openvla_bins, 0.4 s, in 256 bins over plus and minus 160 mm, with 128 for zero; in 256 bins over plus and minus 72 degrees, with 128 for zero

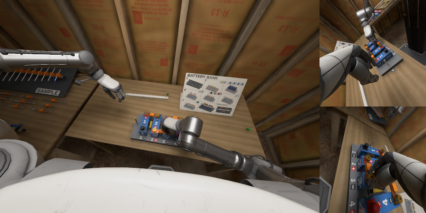R 48 155 663, -1 58 82, -76 -53 37, 15, tips 16 34 134, 26 66 135, 6 66 134, -11 46 61. L -256 -49 640, 1 57 82, -96 -23 17, 28, tips 15 -28 134, 26 -72 135, 7 -73 135, -11 -44 71. Base. Head 5 55. Camera 761, 0 -57 -82

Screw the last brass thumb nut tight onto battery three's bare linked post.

129 128 128 128 163 178 1 127 112 135 130 136 131 128 134 131 128 128 128 127 128 128 128 128 128 70 128 128 128 128 128 128 128 128 128 128 128 128 128 128 128 128 128
